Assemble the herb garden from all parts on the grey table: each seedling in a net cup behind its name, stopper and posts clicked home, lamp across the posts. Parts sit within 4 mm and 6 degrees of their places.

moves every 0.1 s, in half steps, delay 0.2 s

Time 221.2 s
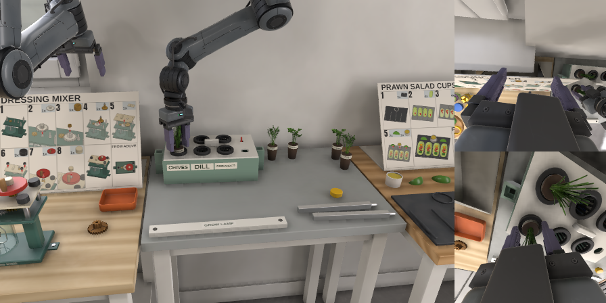C526 R462623513500600500575500566046e530520514 L392572529499594534600500502094e392544426

R506400505501494503500e520456533
R516396509502492501500e520436547
R535406516502494501500e528412555
R556422526500494500500e546400549
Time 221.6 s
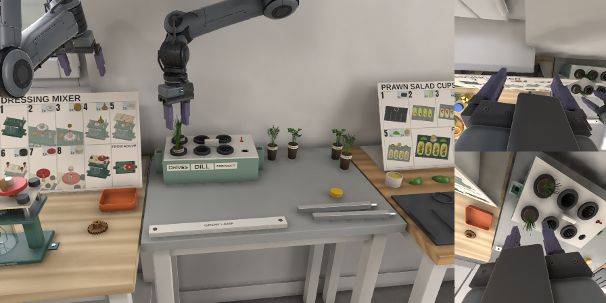C526 R464601514498600501573500568046e535511521 L392572529499594534600500502094e392544426

R578456536499492502500e573424523
R592490540501492503512e593454494
R595516541501492503500
R593530542501492503500
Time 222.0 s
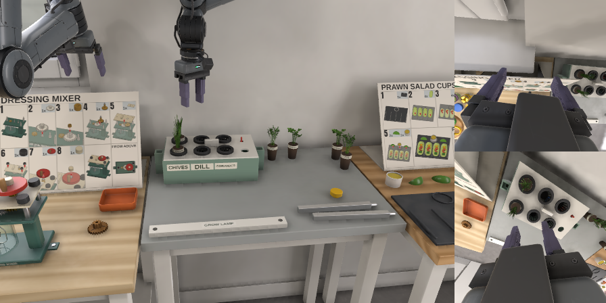C526 R480591521497600502569500572046e550495526 L392572529499594534600500502094e392544426

R591538542502492501500
R591540542502492501500
R591540542503492503500
R591542542503492503500e553488467
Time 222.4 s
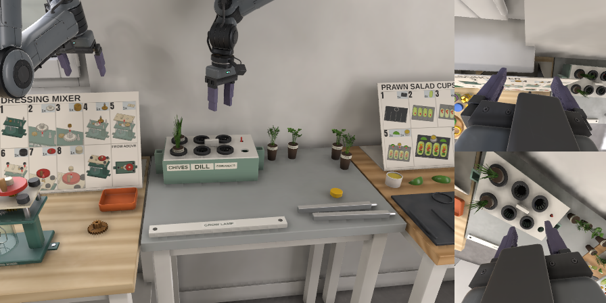C526 R500599530495600503565501576058e567493518 L392572529499594534600500502094e392544426

R591542542503492503500e541488473
R588538543503492503500
R590538539502494501500
R586538537502494501500
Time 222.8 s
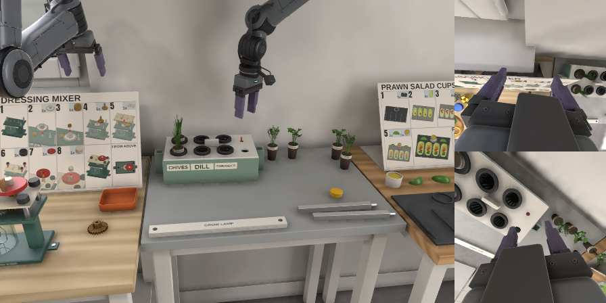C526 R520608539493600504560501580058e577490512 L392572529499594534600500502094e392544426

R573534533504494502500
R557526528502496501500
R540518518
R525510513502498501500
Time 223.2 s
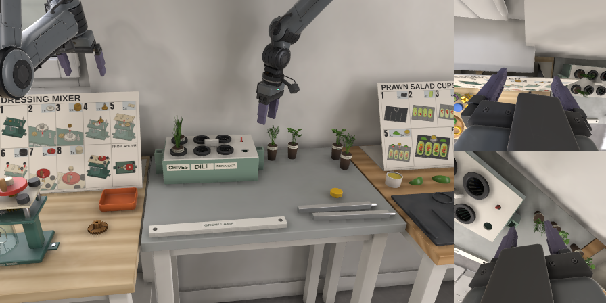C526 R536615546492600505556500583058e580492508 L392572529499594534600500502094e392544426

R513504506
hold
hold
hold
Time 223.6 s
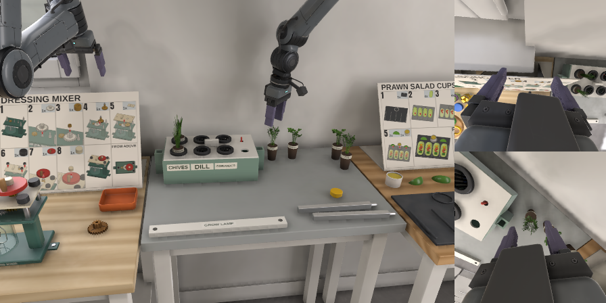C526 R540617548491599506556500583058e581492507 L392572529499594534600500502094e392544426

hold
R500516500e490506508
R500534500500502500497
R498544499
R499548497
R500540500
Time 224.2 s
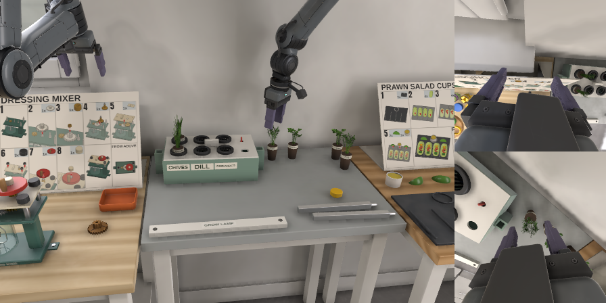C526 R540621548491599506556500583058e577495509 L392572529499594534600500502094e392544426

R500524500
R502510501500500500497
hold
hold
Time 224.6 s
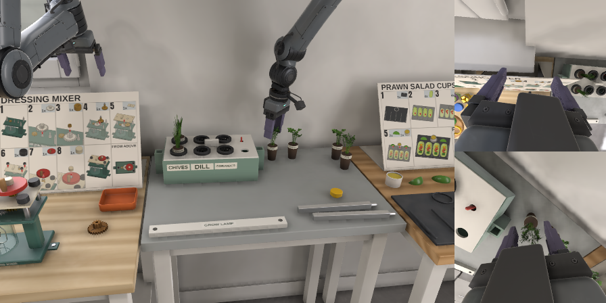C526 R540629548491599506556500583052e574499509 L392572529499594534600500502094e392544426

R498500499500500500497
hold
R500500500500500500497
hold
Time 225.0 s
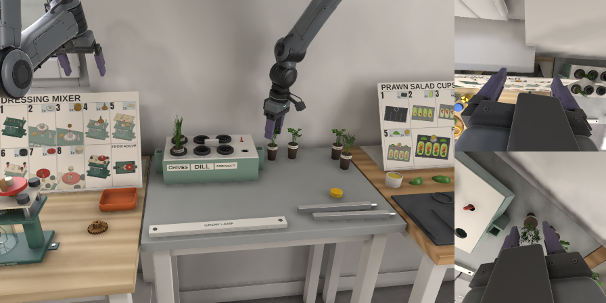C526 R540629548491599506556500583049e574499509 L392572529499594534600500502094e392544426

R500500500500500500497
hold
R500500500500500500497
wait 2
R500484500
R498462499
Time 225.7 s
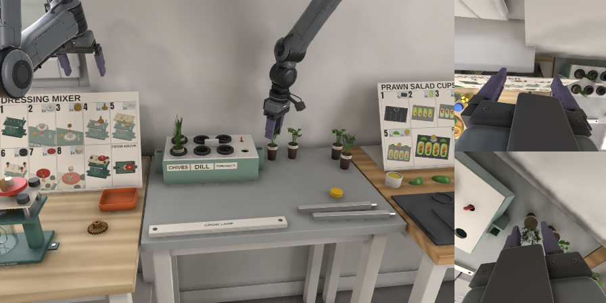C526 R540629548491599506556500583043e574499509 L392572529499594534600500502094e392544426

R491436500e528458497
R481418498500502500500e529450498
R463414494500506500500e525454498
R446418488500508500500e514464504
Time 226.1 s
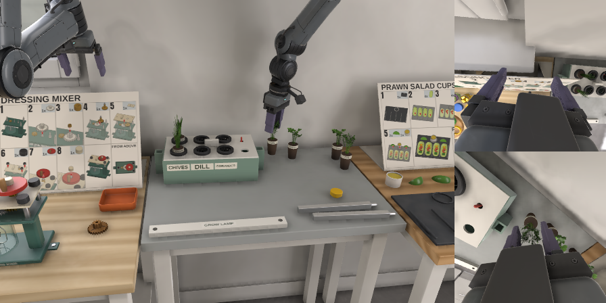C526 R538618548491599506557500582043e580491508 L392572529499594534600500502094e393543426

R426434484500506500500
R413452484500506500500
R401472481497508501500
R397486479499508502500
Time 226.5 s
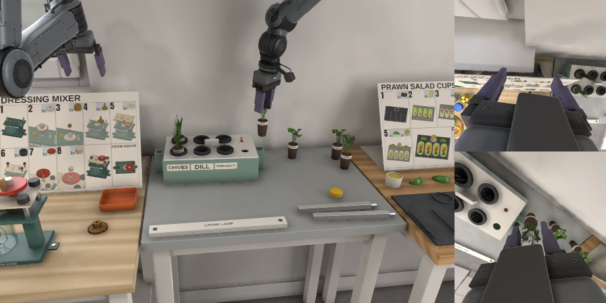C526 R525602545492599507561499580043e580487511 L392572529499594534600500502094e392544426

R397496479500508500500e437520542
R398500478500508500500
R399502480500506500500
R406506479498506499500
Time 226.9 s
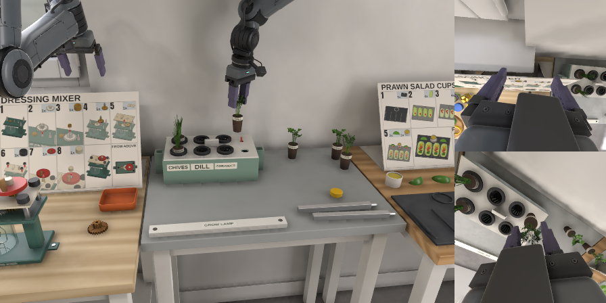C526 R503599541492599507566500576043e567491519 L392572529499594534600500502094e392544426

R417506484500506500500
R435508488e443516518
R458508492
R473508496
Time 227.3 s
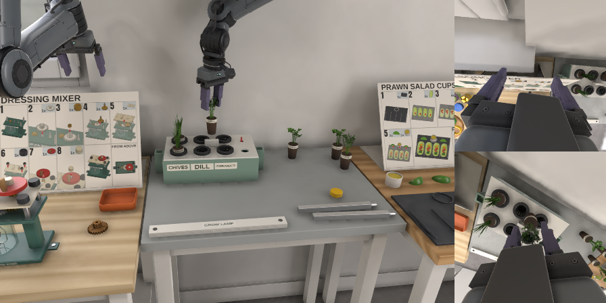C526 R483601537492599507569500573043e553497524 L392572529499594534600500502094e392544426

R488506497
hold
hold
R502514501500502500500
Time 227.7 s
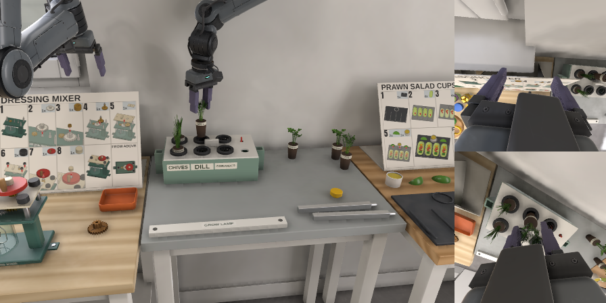C526 R478602536492599508569500573043e549498525 L392572529499594534600500502094e392544426

R502530501
R501538498
R500538500
R500534500
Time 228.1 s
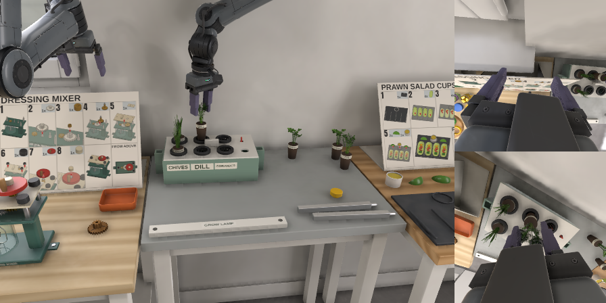C526 R478606536492599508570500572043e548501524 L392572529499594534600500502094e392544426

R500530500
R500524500
R500518500500500500515
R500510500
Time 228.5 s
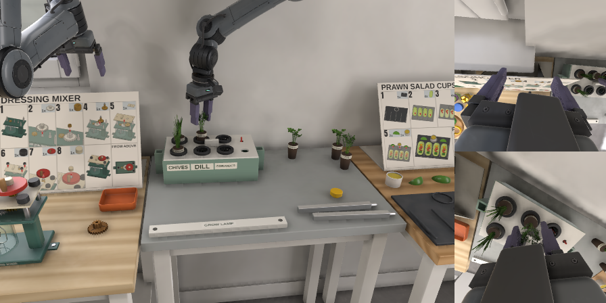C526 R478614536492599507570500572043e546505522 L392572529499594534600500502094e392544426

hold
hold
hold
hold
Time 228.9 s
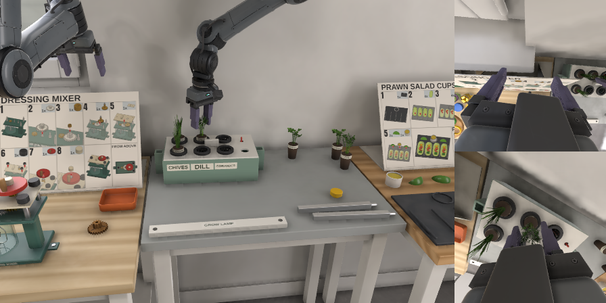C526 R478616536492599507569500572051e546505522 L392572529499594534600500502094e392544426

hold
hold
R500482500e504486506
R502462501e511476509
R516442503e529468509
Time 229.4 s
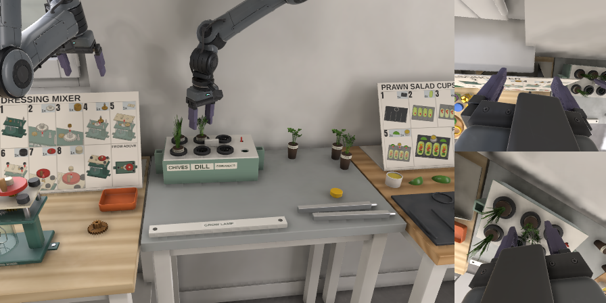C526 R478614536492599507569500572058e546504522 L392572529499594534600500502094e392543426

R536434499498502499500e546460506
R564452499
R590482500498500499500
R605502497497500497500
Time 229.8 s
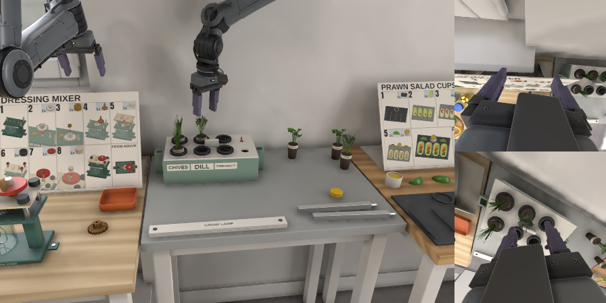C526 R486602536493599507570500571058e556496523 L392572529499594534600500502094e392544426

R605506497
R602506498498498499500e570474462
R606508498496500498500e564472461
R604508499e559476459
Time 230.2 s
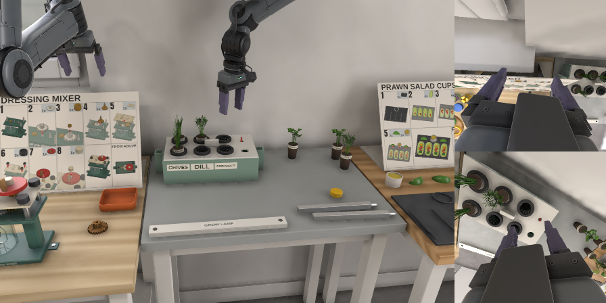C526 R509603535494600506570500572058e573492514 L392572529499594534600500502094e393544426

R605510497499500497500
R605508497499500497500
R604506499497500497500
R604508499
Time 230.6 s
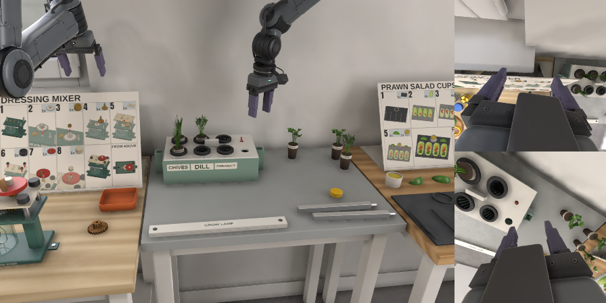C526 R532604535496600504570500571058e586487504 L392572529499594534600500502094e392544426

R602508498498500499500e535478461
R605508497e528480467
R603506501499500497500
R605506497497500497500
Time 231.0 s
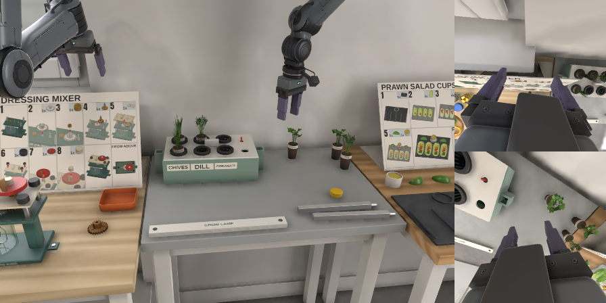C526 R555606534497600503570500572058e593482496 L392572529499594534600500502094e392544426

R603508496
R604508499
R604508499499500497500
R601508500e505496494
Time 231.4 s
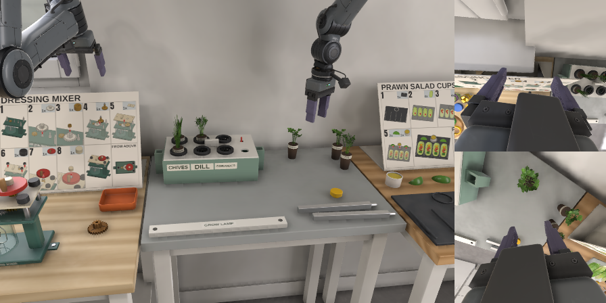C526 R578608534498600501570500572058e598480489 L392572529499594534600500502094e392544426

R595512499499500497500
R573524498
R549536498
R524534500
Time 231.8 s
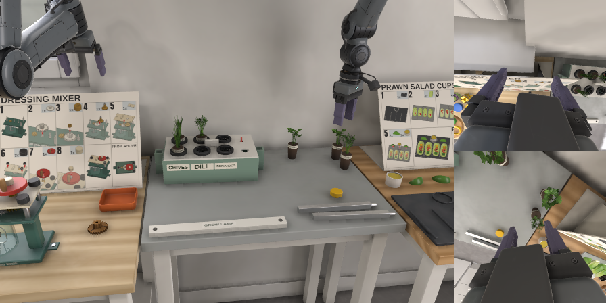C526 R598611533500600500570500572058e598481488 L392572529499594534600500502094e392544426

R509524500
R503512499
R500504500
hold
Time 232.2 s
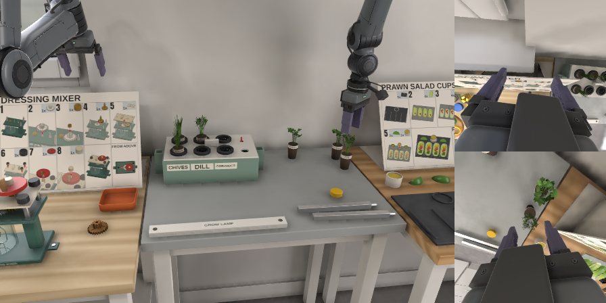C526 R602617533500600500570500572058e596485490 L392572529499594534600500502094e392544426

hold
R500516500
R500532500500500500497
R498546499
R498548499
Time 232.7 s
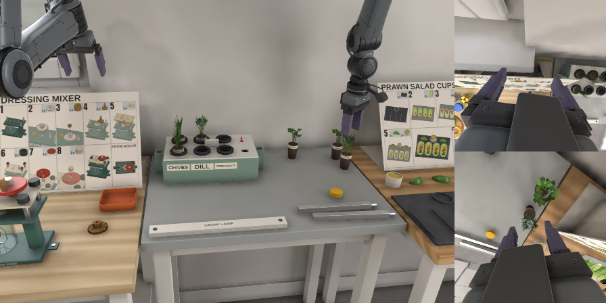C526 R602620533500600500570500572058e594488492 L392572529499594534600500502094e392544426

R498538499
R500524500500500500497
R502512501
hold
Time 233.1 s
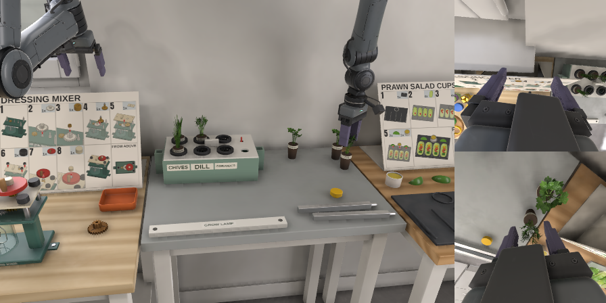C526 R602629533500600500570500572052e589495494 L392572529499594534600500502094e392544426

hold
R501498498500500500497
R500500500
R500502500500500500497
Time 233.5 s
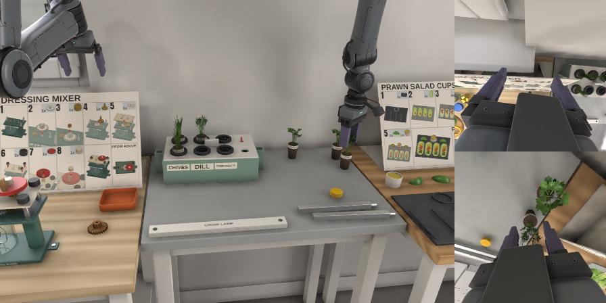C526 R602629533500600500570500572049e589495494 L392572529499594534600500502094e392544426

hold
R500500500500500500497
hold
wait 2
R490486498500500500497
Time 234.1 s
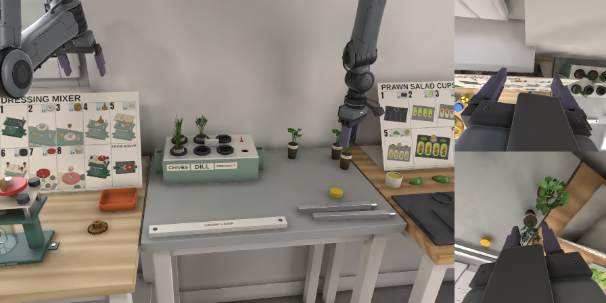C526 R602629533500600500570500572044e589496494 L392572529499594534600500502094e392544426

R474472495
R449462492e522460495
R422462488e519462491
R406464485e515472491
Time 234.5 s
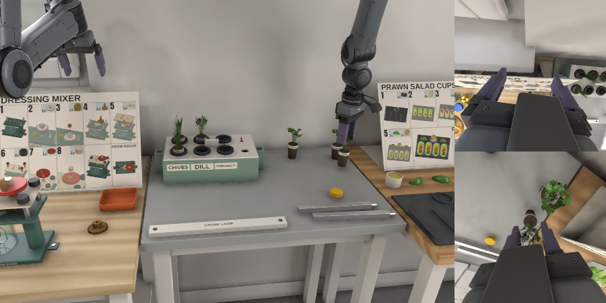C526 R593623532500600500570500572044e593490493 L392572529499594534600500502094e392544426

R400466483
R399468485
R398470487
R397472484
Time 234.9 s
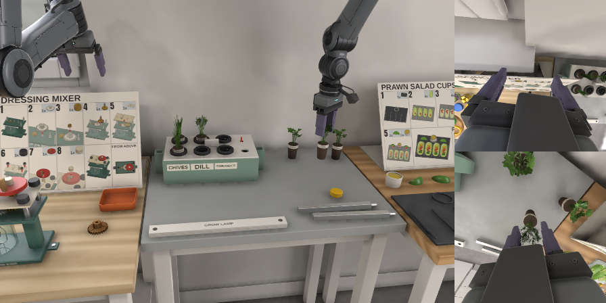C526 R574616529500600500570500572044e595485491 L392572529499594534600500502094e393543426

R396472483
R397470484e481502531
R397472484
R397470486
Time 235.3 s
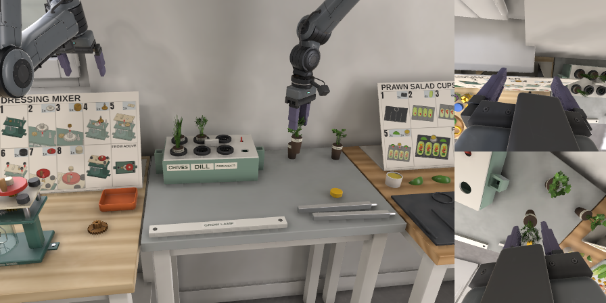C526 R551610525500600500570500572044e593485495 L392572529499594534600500502094e392544426

R398472482
R397472484498498499500
R397472484e447516553
R397470486500500500500e440516554
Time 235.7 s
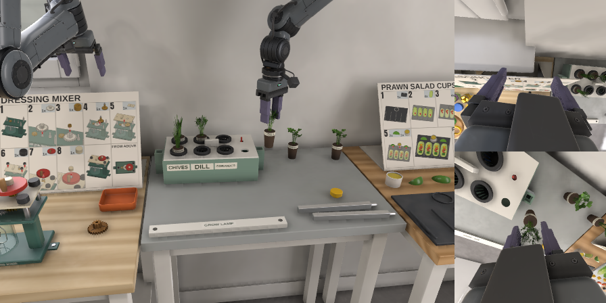C526 R528603522500600500569500572044e585489504 L392572529499594534600500502094e392544426

R397470484e434516553
R397474484e425518554
R397478484e417520552
R396486483
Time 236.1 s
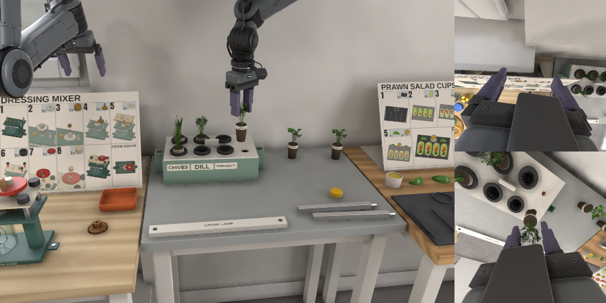C526 R506597519500600500569500572044e571492516 L392572529499594534600500502094e392543426

R400496483
R421516486
R444530492
R469532495
